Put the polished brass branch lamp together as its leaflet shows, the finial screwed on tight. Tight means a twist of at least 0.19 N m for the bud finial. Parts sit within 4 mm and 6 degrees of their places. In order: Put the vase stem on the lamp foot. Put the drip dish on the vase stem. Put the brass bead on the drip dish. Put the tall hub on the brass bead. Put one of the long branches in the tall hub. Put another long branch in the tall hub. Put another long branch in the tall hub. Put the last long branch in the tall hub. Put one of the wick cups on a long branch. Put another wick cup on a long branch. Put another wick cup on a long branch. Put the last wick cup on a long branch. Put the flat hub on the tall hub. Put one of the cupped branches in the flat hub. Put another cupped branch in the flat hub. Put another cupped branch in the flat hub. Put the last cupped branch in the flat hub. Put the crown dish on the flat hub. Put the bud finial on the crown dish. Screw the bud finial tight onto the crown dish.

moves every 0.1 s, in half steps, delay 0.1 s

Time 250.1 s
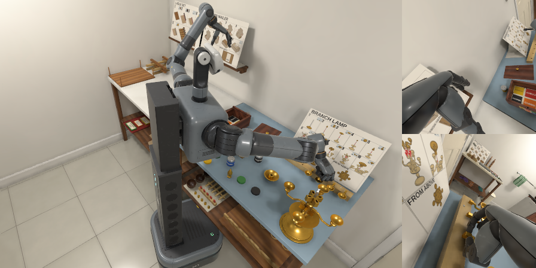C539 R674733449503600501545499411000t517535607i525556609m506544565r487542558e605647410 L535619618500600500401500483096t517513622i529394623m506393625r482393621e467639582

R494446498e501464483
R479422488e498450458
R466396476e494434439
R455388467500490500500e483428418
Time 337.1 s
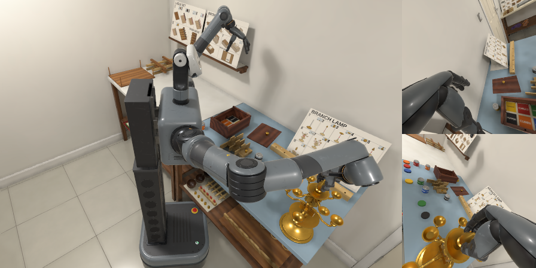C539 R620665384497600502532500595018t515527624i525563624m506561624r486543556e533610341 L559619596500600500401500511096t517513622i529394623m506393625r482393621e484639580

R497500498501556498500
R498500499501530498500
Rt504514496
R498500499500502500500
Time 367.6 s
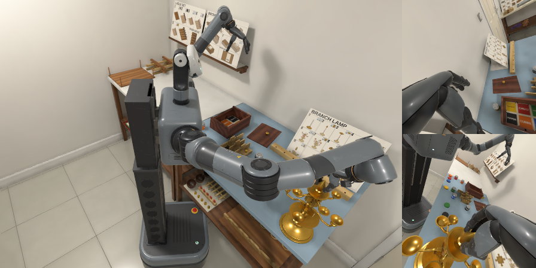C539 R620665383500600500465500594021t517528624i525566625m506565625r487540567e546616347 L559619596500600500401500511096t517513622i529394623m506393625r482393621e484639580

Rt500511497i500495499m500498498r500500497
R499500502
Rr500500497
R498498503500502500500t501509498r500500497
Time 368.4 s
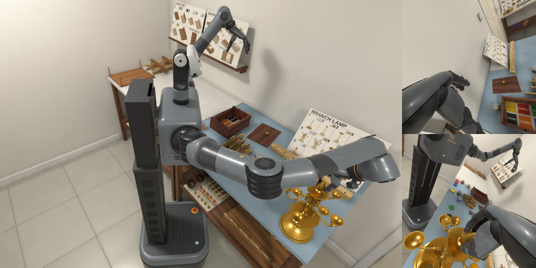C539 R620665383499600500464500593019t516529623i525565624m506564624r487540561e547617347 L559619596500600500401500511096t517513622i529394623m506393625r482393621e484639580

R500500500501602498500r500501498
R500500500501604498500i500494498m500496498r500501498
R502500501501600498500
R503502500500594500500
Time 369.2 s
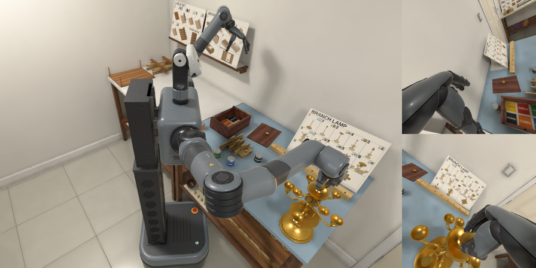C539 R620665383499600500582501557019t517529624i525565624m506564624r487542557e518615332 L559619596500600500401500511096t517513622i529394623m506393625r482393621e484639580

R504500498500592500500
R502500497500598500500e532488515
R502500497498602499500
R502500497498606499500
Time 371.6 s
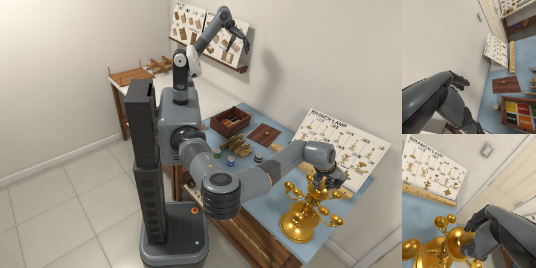C539 R620666383500600500598500521026t517526624i525568625m506568625r487540566e517615332 L559619596500600500401500511096t517513622i529394623m506393625r482393621e484639580

Rt500500499m500495500
Rt500507498i500496499m500499499
R500500500502500501500t501512497i500494498m500498498r500500497
Rt501516496i499493497m500496497
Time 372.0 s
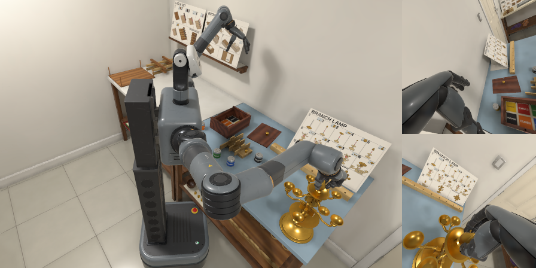C539 R620665383501600500591499542021t517526624i525564625m506563625r487540567e518615332 L559619596500600500401500511096t517513622i529394623m506393625r482393621e484639580

Rm500497498r500500497
Rt501513497m500498499r500500497
R500498500500516500500t501511498m500499500r500500497
R500500500500538500500t501512497m500498500r500500497
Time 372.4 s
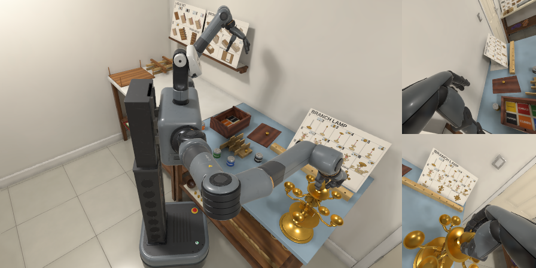C539 R620666383500600501591500542019t517528623i525564625m506562623r487540563e518615332 L559619596500600500401500511096t517513622i529394623m506393625r482393621e484639580

R500500500500564500500r500500497e503494502
R501500498500584500500t502512497m500497499
R501500498500596500500t503513497i499491498m500496499r500501498
R501500498500600500500t503514497
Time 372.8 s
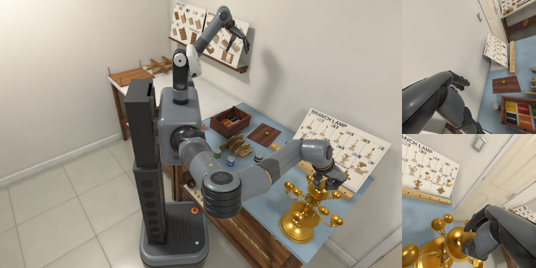C539 R620666383500600501600500508019t516528623i525565625m506563624r487540559e519614333 L559619596500600500401500511096t517513622i529394623m506393625r482393621e484639580

R501500498500598500500r500501499e564482535
R501500498499598502500r500501499
R501500498499600502500
R501500498499598502500
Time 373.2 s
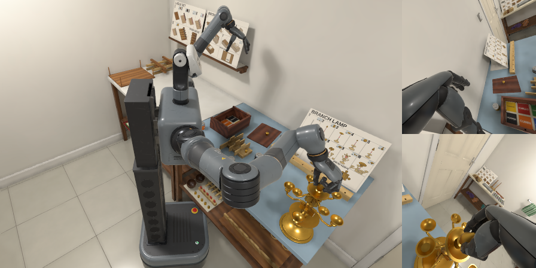C539 R620665383501600501574500433019t516527624i525564625m506562624r487542557e531611339 L559619596500600500401500511096t517513622i529394623m506393625r482393621e484639580

R501500498499582502500e559486554
R500500497499562502500t504513497i499494498m500498499r500501499
R498500499499536502500t502505499i500498499m500499499r500501500
R500500497499510502500t501500500i500501500m500500499r500499500
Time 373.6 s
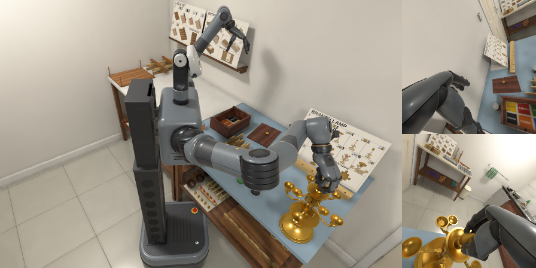C539 R620665383501600500523500403019t514527624i525563625m506562624r486542557e544609349 L559619597500600500401500511096t517513622i529394623m506393625r482393621e484639580

R500500497500482500500t501499500i500501500m500501500r500499501
R498500499502456501500t501499500i500502500m500502500
R498502499502426501500t501499500i500503500m500503501
R501502498500400500500t500496499i500505500m500505500
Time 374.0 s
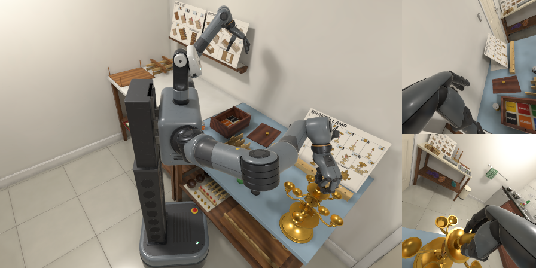C539 R620665383501600500533500406023t515524624i525565625m506563624r487542557e542609347 L559619596500600500401500511096t517513622i529394623m506393625r482393621e484639580

R498500499500388500500t501495499i501507500m500507500r500499504e416514442
R498500499500384500500t501497500m500506500r500499505
R499500502503386500500t501500500r500499506
R500500500503390500500r500499505
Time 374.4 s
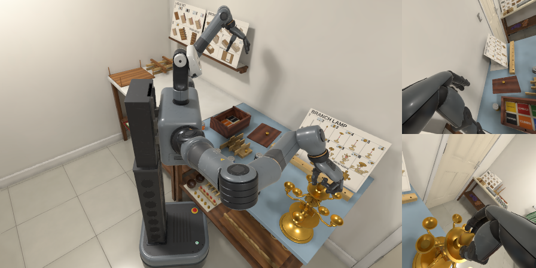C539 R620665383500600500590500457034t516520623i526572625m506571624r487541561e526613336 L559619596500600500401500511096t517513622i529394623m506393625r482393621e484639580

R502500501501398498500r500500504
R502500501501406498500
R502500501503410500500i500499500r500500501
R500498500503410500500
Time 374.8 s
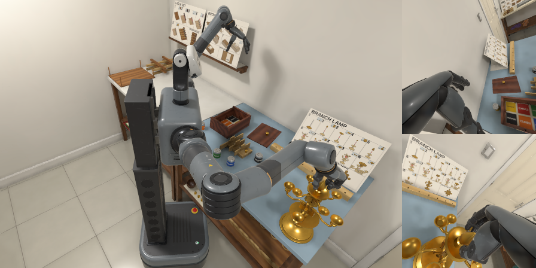C539 R620666383500600499595500531034t516521623i526573625m506572624r487540566e518615332 L559619596500600500401500511096t517513622i529394623m506393625r482393621e484639580

R500498503503410500500
R500498503502406501500t501505500i500495500m500496500
R500498503502398501500t501510500i499490500m500490500e571496533
R500498503502400501500t501502500i500498500m500499500
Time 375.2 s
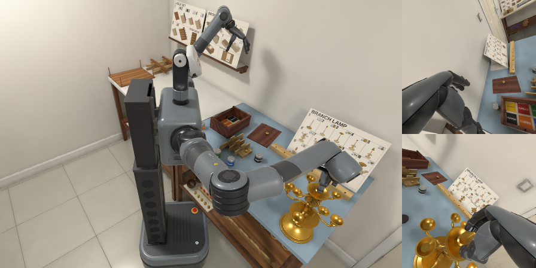C539 R620666383500600499555501584032t516522623i526571625m506571624r487540566e525614335 L559619596500600500401500511096t517513622i529394623m506393625r482393621e484639580

R499498504502418501500t500505499i500498499m500499499r500500498
R498500503502442501500t500509497i500496498m500499498r500500497
R499500502502470501500t501511497i500495498m500496499r500500497
Rt501511498i500494499m500496500r500500497
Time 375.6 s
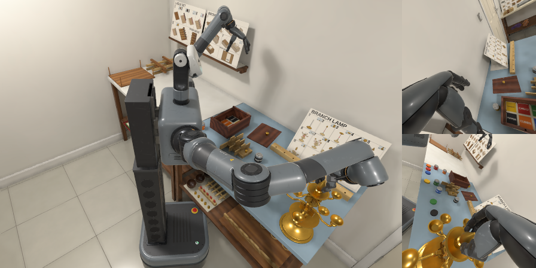C539 R620666383500600500502500600023t517527623i525567624m506567624r487540565e538615341 L559619596500600500401500511096t517513622i529394623m506393625r482393621e484639580

Rt500508498i500495499m500498500r500500497
Rt500505499i500496499m500499500r500500497
R500498503500506500500t500510498i500494499m500497499r500500497
R500498503500520500500t501519494i499490497m500493497r500501498
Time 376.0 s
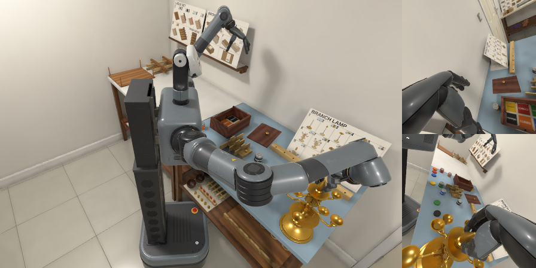C539 R620666383500600500494499600020t517529623i525566624m506565623r487540561e539616342 L559619596500600500401500511096t517513622i529394623m506393625r482393621e484639580

R499500502500536500500t503527490i499487496m500490496r500501498
R502500501500556500500t504530488i499485495m500489495
R502498501500570500500t505526490i499487496m500490496r500501498
R502498501500574500500t506529488i499486495m500489495
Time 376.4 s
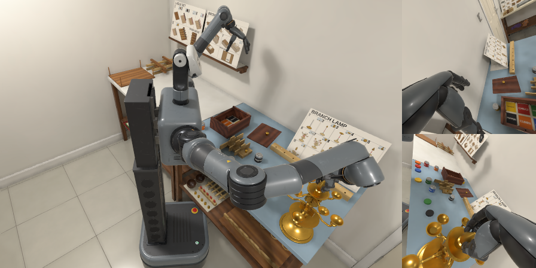C539 R620666383499600500513500599018t515530623i525565624m506564623r487541558e533615339 L559619596500600500401500511096t517513622i529394623m506393625r482393621e484639580

R503500500500574500500t506527489r500501499e446492478
R503500500501574498500t506521493i499490497m500492497r500501499
R503500500501574498500t506524491i499488496m500491496
R503500500500574500500t508528489i499486495m500490496
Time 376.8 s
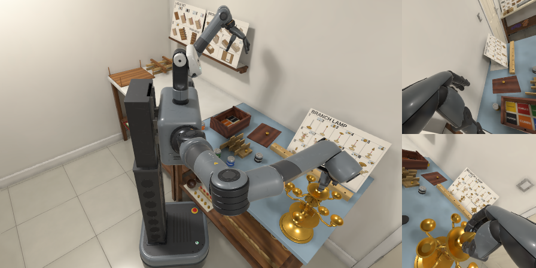C539 R620666383500600500568500573018t514530623i525565624m506563623r486542557e522614334 L559619596500600500401500511096t517513622i529394623m506393625r482393621e484639580

R504500501500568500500t508529488
R504498501501550498500t509529488i499486495
R503498500501534498500t510529488
R504498498500526500500t511529488
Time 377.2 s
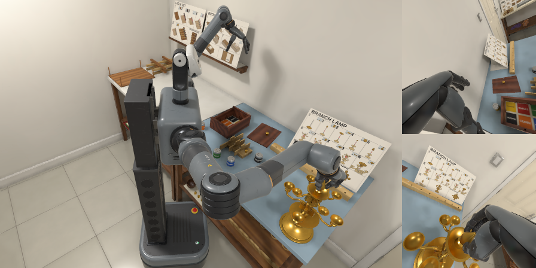C539 R620666384500600501594499535017t512530622i525564624m506563623r486543556e517615332 L559619596500600500401500511096t517513622i529394623m506393625r482393621e484639580

R504498498499526502500
R502500501500492500500
Rt513530488
hold
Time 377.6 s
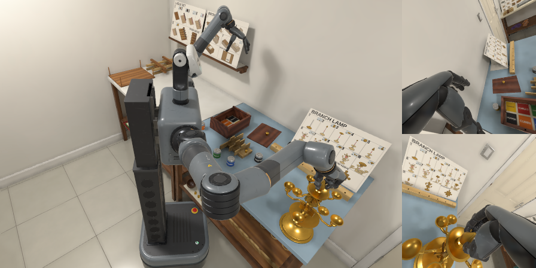C539 R620666384501600501596499527017t513530622i525564624m506563623r486543556e517615332 L559619596500600500401500511096t517513622i529394623m506393625r482393621e484639580

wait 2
Rt506517495i499492498m500494498
Rt500502500i500499500m500499500
Rt500499500i500501500m500501500
Rt500499500i500502500m500502500
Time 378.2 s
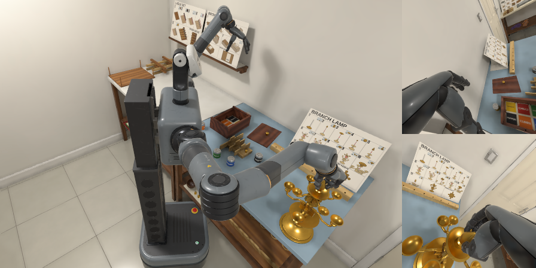C539 R620665383501600501595499530019t515529623i525565624m506563623r486543556e517615332 L559619596500600500401500511096t517513622i529394623m506393625r482393621e484639580

Rt500499500i500502500m500502500
Rt500499499i500503500m500503500
Rt502492499i501508500m500508500r500499503
Rt503489500i501509500m500509501r500499505
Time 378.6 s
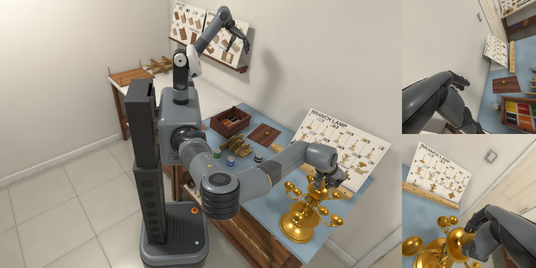C539 R620666384501600501595499530024t514526623i525567624m506566623r486543556e517615332 L559619596500600500401500511096t517513622i529394623m506393625r482393621e484639580

Rt502492500i501506500m500507501r500500506
Rt501497501r500499506
Rt500500501m500502501r500499505
Ri500500501r500498504
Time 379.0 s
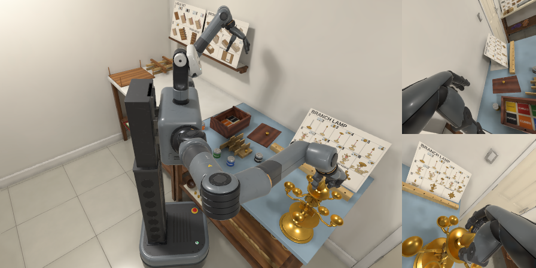C539 R620666384501600501595499530042t516516623i526576624m506575624r487542563e517615332 L559619596500600500401500511096t517513622i529394623m506393625r482393621e484639580

Rt500501500r500499502
hold
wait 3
R500502497
hold
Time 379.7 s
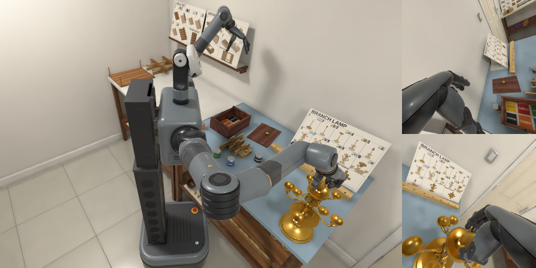C539 R620666384501600501595499530042t517517624i526576625m506576625r487540566e517615332 L559619596500600500401500511096t517513622i529394623m506393625r482393621e484639580

hold
hold
R500470500
R499442502
R499430502
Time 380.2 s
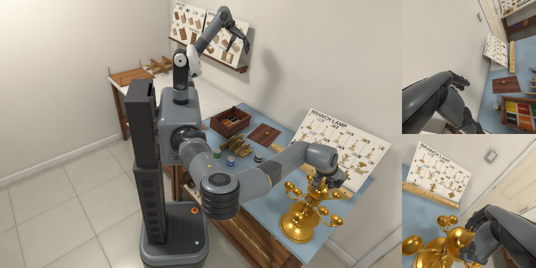C539 R620664383501600501595499530042t517517624i526576625m506576625r487540566e517615332 L559619596500600500401500511096t517513622i529394623m506393625r482393621e484639580

R495434509t500498500i500503500m500502500
R476446550t500492500i501508500m500508500
R454462594t500490500i501510500m500510500
R445476612
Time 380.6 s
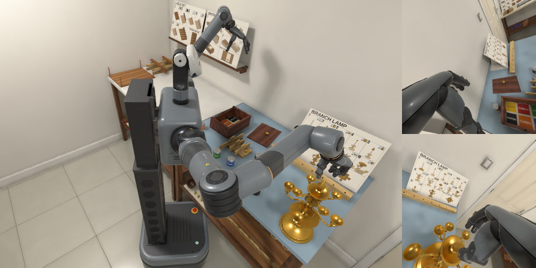C539 R618650388501600501595499530048t517515624i526579625m506579625r487540566e517613333 L559619596500600500401500511096t517513622i529394623m506393625r482393621e484639580

R446486608
R455492589e522482515
R465496567
R482496536
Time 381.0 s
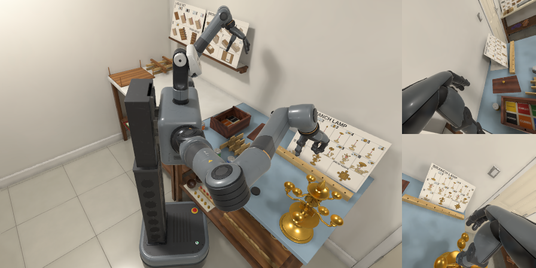C539 R608646408501600501595499530062t517508624i527586625m506586625r487540566e522610335 L559619597500600500401500511096t517513622i529394623m506393625r482393621e484639580

hold
R499500502
hold
R501496498t500505500i500499500m500497500
